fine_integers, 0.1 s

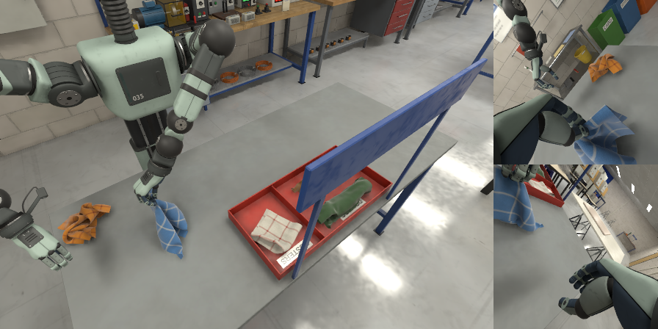R 410 -395 140, 0 1 -100, 92 38 0, 27, tips 13 20 105, 18 59 105, 3 59 105, -11 59 102. L 374 -141 148, 0 -1 -100, -3 100 -1, 0, tips 13 -30 105, 17 -42 105, 5 -42 105, -10 -38 102. Base. Camera 922 -155 770, -58 39 -72, 57 82 -1
41013,-39539,14002,-17437,-26061,-61,2678,1279,1962,10454,1752,5899,10532,322,5902,10540,-1077,5909,10172,37444,-14131,14761,-520,31395,-173,0,1283,-3029,10494,1747,-4159,10523,497,-4183,10505,-1044,-3826,10240,0,0,0

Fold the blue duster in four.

41005,-39530,14006,-17437,-26061,-64,2668,1280,1973,10454,1748,5887,10531,326,5966,10515,-1079,5915,10169,36376,-14000,13891,-468,31398,-162,0,1658,-5991,9018,1595,-2538,9703,427,-3336,10029,-1040,-3860,10230,-3,-15,-3
